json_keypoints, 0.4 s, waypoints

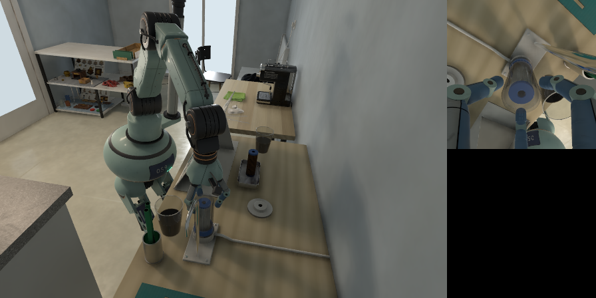R 478 -204 1003, 0 -1 -100, -87 -50 1, 60, tips 0 -38 146, 33 19 146, -34 19 146. Base. Camera 821 -604 1523, -49 68 -54, 79 61 5
{"arm": {"points": [478.1, -203.2, 1122.9, 512.7, -184.1, 1002.7, 443.0, -224.4, 1003.2], "thumb": [0.0, -38.2, 146.2], "index": [32.5, 19.1, 146.1], "middle": [-34.0, 18.7, 146.5]}, "base": [0.0, 0.0, 0.000]}

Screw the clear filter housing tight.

{"arm": {"points": [478.2, -201.9, 1122.8, 499.8, -167.8, 1002.2, 455.4, -239.1, 1003.4], "thumb": [0.0, -39.8, 146.2], "index": [34.0, 19.8, 146.1], "middle": [-34.6, 18.9, 146.6]}}
